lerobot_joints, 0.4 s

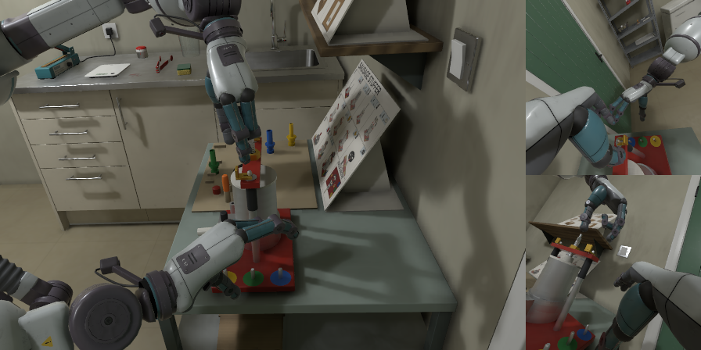R joints 86 67 -69 104 39 2 46, 823 -255 974, 54 51 -67, 63 28 72, 119, tips 21 -14 152, 30 130 154, 6 130 154. L joints 140 19 -102 83 112 -51 -6, 791 -144 1136, 2 1 -100, -41 91 0, 36, tips 22 -19 153, 22 -97 155, 9 -54 92. Torso joints 408. Base. Camera 875 -734 1419, -6 86 -51, 100 4 -6
{"right_j1.pos": 85.6, "right_j2.pos": 67.2, "right_j3.pos": -68.7, "right_j4.pos": 103.6, "right_j5.pos": 38.7, "right_j6.pos": 1.5, "right_j7.pos": 46.4, "right_grip.pos": 100, "right_thumb_x.pos": 21.3, "right_thumb_y.pos": -13.6, "right_thumb_z.pos": 151.9, "right_index_x.pos": 29.9, "right_index_y.pos": 129.7, "right_index_z.pos": 153.6, "right_middle_x.pos": 5.8, "right_middle_y.pos": 130.3, "right_middle_z.pos": 154.5, "left_j1.pos": 139.8, "left_j2.pos": 19.5, "left_j3.pos": -101.7, "left_j4.pos": 82.9, "left_j5.pos": 111.6, "left_j6.pos": -50.9, "left_j7.pos": -5.8, "left_grip.pos": 30, "left_thumb_x.pos": 21.6, "left_thumb_y.pos": -19.1, "left_thumb_z.pos": 153.4, "left_index_x.pos": 21.5, "left_index_y.pos": -96.6, "left_index_z.pos": 155.0, "left_middle_x.pos": 9.0, "left_middle_y.pos": -54.5, "left_middle_z.pos": 92.5, "t1.pos": 407.8, "forward.pos": 0.0, "left.pos": 0.0, "turn_left.pos": 0.0}

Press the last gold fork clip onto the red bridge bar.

{"right_j1.pos": 85.7, "right_j2.pos": 67.2, "right_j3.pos": -68.8, "right_j4.pos": 103.6, "right_j5.pos": 38.7, "right_j6.pos": 1.5, "right_j7.pos": 46.5, "right_grip.pos": 100, "right_thumb_x.pos": 21.2, "right_thumb_y.pos": -13.5, "right_thumb_z.pos": 151.9, "right_index_x.pos": 30.0, "right_index_y.pos": 129.5, "right_index_z.pos": 153.6, "right_middle_x.pos": 5.7, "right_middle_y.pos": 130.2, "right_middle_z.pos": 154.5, "left_j1.pos": 145.1, "left_j2.pos": 17.8, "left_j3.pos": -107.3, "left_j4.pos": 84.8, "left_j5.pos": 105.5, "left_j6.pos": -49.8, "left_j7.pos": 14.8, "left_grip.pos": 30, "left_thumb_x.pos": 21.7, "left_thumb_y.pos": -18.8, "left_thumb_z.pos": 153.4, "left_index_x.pos": 21.5, "left_index_y.pos": -96.8, "left_index_z.pos": 155.0, "left_middle_x.pos": 9.0, "left_middle_y.pos": -54.5, "left_middle_z.pos": 92.6, "t1.pos": 407.5, "forward.pos": 0.1, "left.pos": 0.0, "turn_left.pos": 0.0}
